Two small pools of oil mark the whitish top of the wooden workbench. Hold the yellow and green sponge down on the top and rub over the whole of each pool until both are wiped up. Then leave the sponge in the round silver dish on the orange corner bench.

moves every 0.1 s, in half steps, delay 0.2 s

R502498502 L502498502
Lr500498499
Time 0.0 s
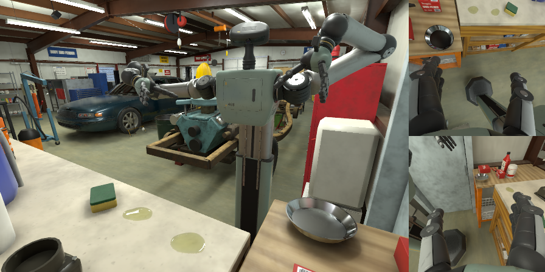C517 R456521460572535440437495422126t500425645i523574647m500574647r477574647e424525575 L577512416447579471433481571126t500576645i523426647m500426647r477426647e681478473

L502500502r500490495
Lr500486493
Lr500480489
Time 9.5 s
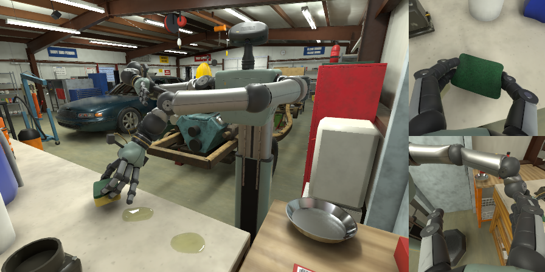C517 R456521460572535440437495422126t500425645i523574647m500574647r477574647e424524576 L431575376448568448433505574077t500551645i523461646m500456647r477400631e544520419

L541502482500492500500
L527504490500494500500
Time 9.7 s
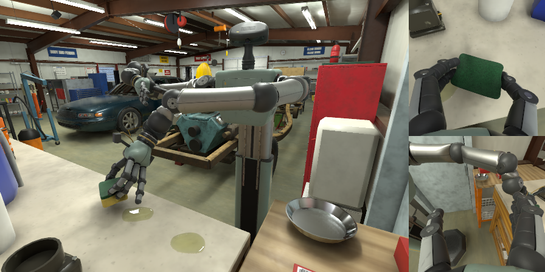C517 R456521460572535440437495422126t500425645i523574647m500574647r477574647e424524576 L437574373450568446430505571077t500551645i523461646m500456647r477400631e548519415

L514502497
hold
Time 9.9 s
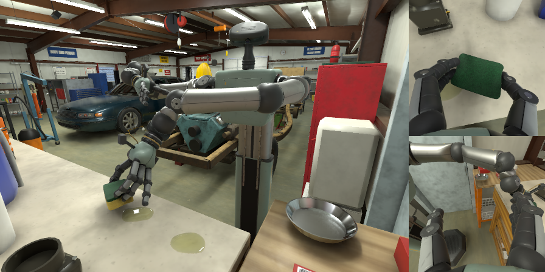C517 R456521460572535440437495422126t500425645i523574647m500574647r477574647e424524576 L440575371451568445428505569077t500551645i523461646m500456647r477400631e551519413

hold
hold
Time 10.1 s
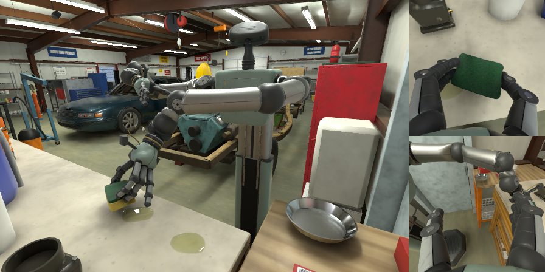C517 R456521460572535440437495422126t500425645i523574647m500574647r477574647e424524576 L441575371452568444427505569077t500551645i523461646m500456647r477400631e552519412

L508512498
L514526497
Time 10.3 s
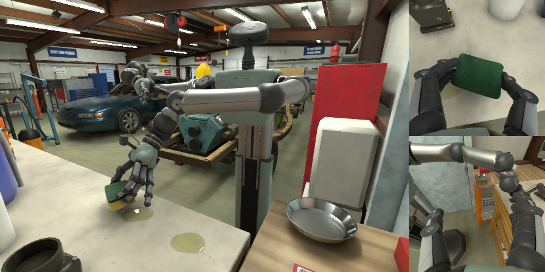C517 R455521460572535440437495422126t500425645i523574647m500574647r477574647e424524576 L441575371452568444427505569077t500551645i523461646m500456647r477400631e552519412

L516534497
L520530493
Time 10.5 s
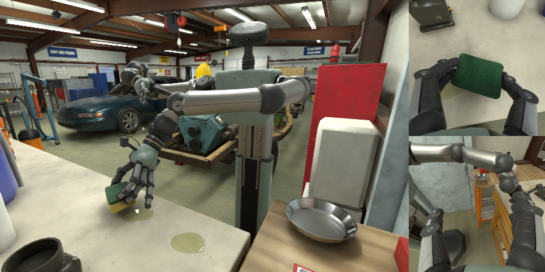C517 R456521460572535440437495422126t500425645i523574647m500574647r477574647e424524576 L442577371452568444427505569077t500551645i523461646m500456647r477400631e552520412

L531518490
L545508487
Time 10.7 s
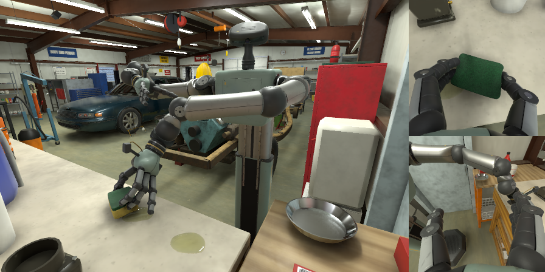C517 R456521460572535440437495422126t500425645i523574647m500574647r477574647e424524576 L443581370452568444427505569077t500551645i523461646m500456647r477400631e553522411

L557504483e548510469
L563502480
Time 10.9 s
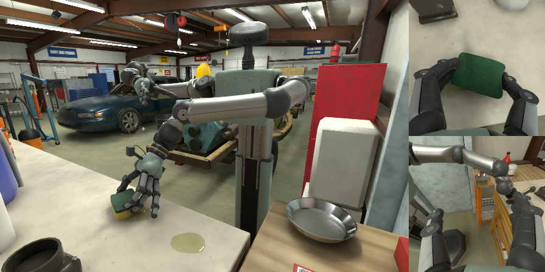C517 R455521460572534440437495422126t500425645i523574647m500574647r477574647e424524576 L446582369452567444427505569078t500552645i523461646m500456647r477400631e556523409

L565502478
L561500476
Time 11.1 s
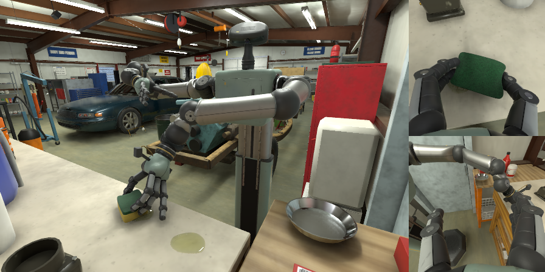C517 R456521460572535440437495422126t500425645i523574647m500574647r477574647e424524576 L452583367451567444428505569078t500552645i523461646m500456647r477400631e562524406

L553500475
L541500476
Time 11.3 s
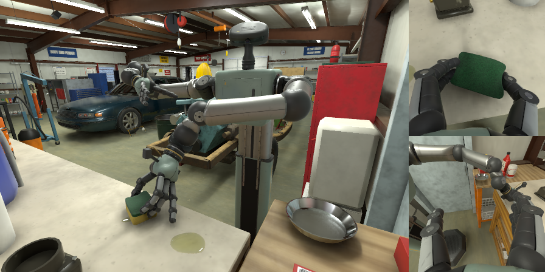C517 R456521460572535440437495422126t500425645i523574647m500574647r477574647e424524575 L459583365451567444427505569078t500552645i523461646m500456647r477400631e568524403

L515500479
L489500483
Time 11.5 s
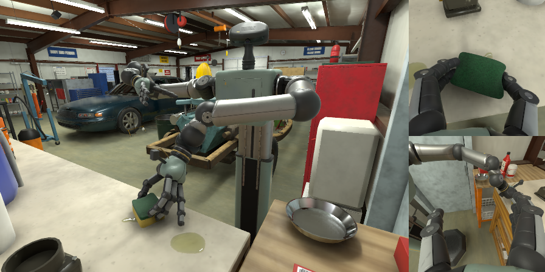C517 R456521460572535440437495422126t500425645i523574647m500574647r477574647e424524576 L463583362451567444427505569078t500552645i523461646m500456647r477400631e574524400

L464500498
L449500513
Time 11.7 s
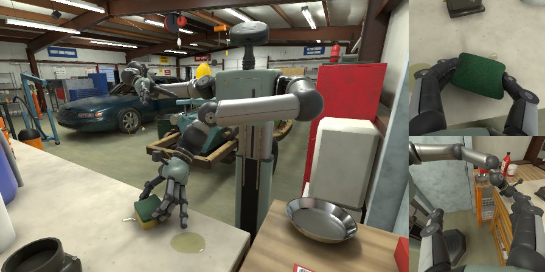C517 R456520460572535440437495422126t500425645i523574647m500574647r477574647e424524576 L464583360452568444427505569078t500552645i523461646m500456647r477400631e575523400

L443500523
L444500527
